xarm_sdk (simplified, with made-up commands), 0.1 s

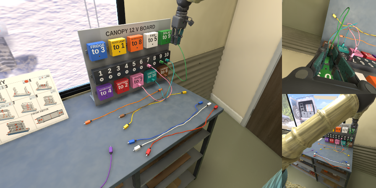R 830 -653 1194, 16 -2 -99, 11 99 0, 14. Camera 230 162 1439, 64 -54 -55, -66 -75 -3
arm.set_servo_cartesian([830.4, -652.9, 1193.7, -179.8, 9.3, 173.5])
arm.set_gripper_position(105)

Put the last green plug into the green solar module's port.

arm.set_servo_cartesian([833.2, -651.9, 1193.5, -179.8, 9.3, 173.4])
arm.set_gripper_position(2)
